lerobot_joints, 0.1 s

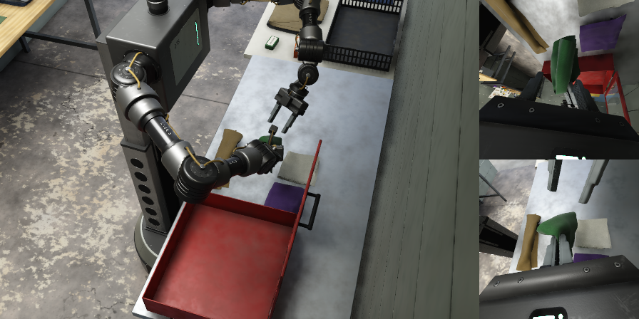R joints 80 39 -105 105 -34 21 -129, 444 -78 227, -22 73 -64, 96 29 0, 4. L joints 92 23 -111 100 -38 24 55, 452 15 255, -30 -57 -76, 88 -47 0, 60. Torso joints 939. Base. Camera 798 -1168 1545, -25 59 -77, 93 36 -3
{"right_j1.pos": 79.6, "right_j2.pos": 38.7, "right_j3.pos": -104.8, "right_j4.pos": 104.7, "right_j5.pos": -33.7, "right_j6.pos": 20.8, "right_j7.pos": -129.1, "right_grip.pos": 4, "left_j1.pos": 91.5, "left_j2.pos": 22.5, "left_j3.pos": -111.1, "left_j4.pos": 99.9, "left_j5.pos": -37.8, "left_j6.pos": 23.6, "left_j7.pos": 54.8, "left_grip.pos": 55, "t1.pos": 939.0, "forward.pos": 0.0, "left.pos": 0.0, "turn_left.pos": 0.0}

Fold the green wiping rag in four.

{"right_j1.pos": 79.7, "right_j2.pos": 38.7, "right_j3.pos": -104.8, "right_j4.pos": 104.7, "right_j5.pos": -33.7, "right_j6.pos": 20.9, "right_j7.pos": -129.2, "right_grip.pos": 4, "left_j1.pos": 89.5, "left_j2.pos": 20.8, "left_j3.pos": -111.0, "left_j4.pos": 99.9, "left_j5.pos": -37.1, "left_j6.pos": 20.9, "left_j7.pos": 55.3, "left_grip.pos": 55, "t1.pos": 939.0, "forward.pos": 0.0, "left.pos": 0.0, "turn_left.pos": 0.0}
